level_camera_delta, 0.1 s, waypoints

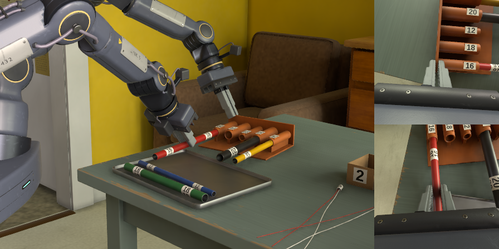R 0 418 1422, 39 76 52, 81 0 -59, 15. L 119 396 1603, 40 87 -29, -59 0 -81, 5. Camera 1236, 0 26 97, 100 0 0

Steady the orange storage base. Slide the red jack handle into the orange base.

R523500532500500500485 L500502500500501499496
